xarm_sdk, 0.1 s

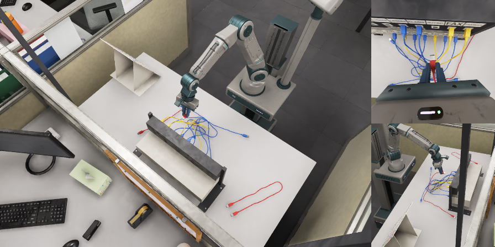R 568 -134 243, 24 4 -97, 13 -99 -1, 13. Base. Camera 1088 348 1431, -35 -33 -88, -63 77 -4
arm.set_servo_cartesian([568.4, -134.5, 242.8, -179.4, -14.1, 7.5])
arm.set_gripper_position(98)
base.move(0.0, 0.0, 0.0)

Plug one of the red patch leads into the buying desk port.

arm.set_servo_cartesian([588.9, -131.5, 213.2, -179.5, -14.1, 0.6])
arm.set_gripper_position(0)
